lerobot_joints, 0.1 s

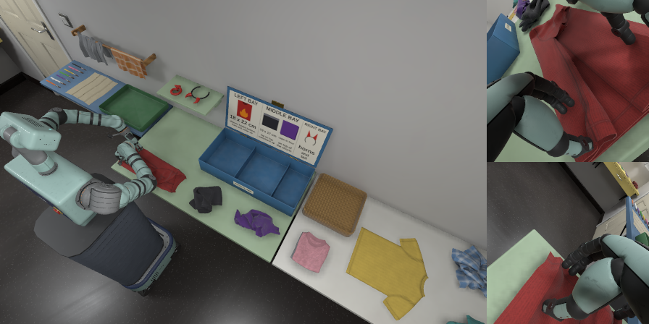R joints 45 0 -62 74 69 -66 -6, 340 173 25, 0 0 -100, 0 100 0, 45, tips 13 11 104, 17 68 105, 3 68 105. L joints 58 51 -83 80 130 -48 -61, 453 174 25, 0 1 -100, 1 100 1, 43, tips 12 -11 105, 18 -67 106, 3 -67 106. Torso joints 323. Base. Camera -81 -924 1385, 48 28 -83, 51 -86 1
{"right_j1.pos": 44.8, "right_j2.pos": 0.4, "right_j3.pos": -61.5, "right_j4.pos": 73.9, "right_j5.pos": 68.5, "right_j6.pos": -66.0, "right_j7.pos": -6.0, "right_grip.pos": 55, "right_thumb_x.pos": 12.8, "right_thumb_y.pos": 10.7, "right_thumb_z.pos": 104.3, "right_index_x.pos": 17.4, "right_index_y.pos": 68.1, "right_index_z.pos": 105.3, "right_middle_x.pos": 3.5, "right_middle_y.pos": 67.9, "right_middle_z.pos": 105.5, "left_j1.pos": 58.1, "left_j2.pos": 51.3, "left_j3.pos": -82.5, "left_j4.pos": 79.6, "left_j5.pos": 130.2, "left_j6.pos": -48.3, "left_j7.pos": -61.2, "left_grip.pos": 54, "left_thumb_x.pos": 12.5, "left_thumb_y.pos": -11.3, "left_thumb_z.pos": 104.7, "left_index_x.pos": 18.0, "left_index_y.pos": -67.2, "left_index_z.pos": 105.7, "left_middle_x.pos": 3.2, "left_middle_y.pos": -67.5, "left_middle_z.pos": 105.6, "t1.pos": 322.5, "forward.pos": 0.0, "left.pos": 0.0, "turn_left.pos": 0.0}

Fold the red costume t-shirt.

{"right_j1.pos": 44.6, "right_j2.pos": 0.1, "right_j3.pos": -61.6, "right_j4.pos": 73.0, "right_j5.pos": 68.3, "right_j6.pos": -65.2, "right_j7.pos": -6.8, "right_grip.pos": 55, "right_thumb_x.pos": 12.7, "right_thumb_y.pos": 11.5, "right_thumb_z.pos": 104.8, "right_index_x.pos": 17.4, "right_index_y.pos": 68.4, "right_index_z.pos": 105.2, "right_middle_x.pos": 3.4, "right_middle_y.pos": 67.9, "right_middle_z.pos": 105.5, "left_j1.pos": 57.8, "left_j2.pos": 51.1, "left_j3.pos": -82.5, "left_j4.pos": 79.3, "left_j5.pos": 130.1, "left_j6.pos": -48.2, "left_j7.pos": -61.5, "left_grip.pos": 54, "left_thumb_x.pos": 12.6, "left_thumb_y.pos": -11.9, "left_thumb_z.pos": 104.7, "left_index_x.pos": 18.0, "left_index_y.pos": -67.4, "left_index_z.pos": 105.7, "left_middle_x.pos": 3.2, "left_middle_y.pos": -67.6, "left_middle_z.pos": 105.6, "t1.pos": 322.5, "forward.pos": -0.1, "left.pos": 0.0, "turn_left.pos": 0.0}
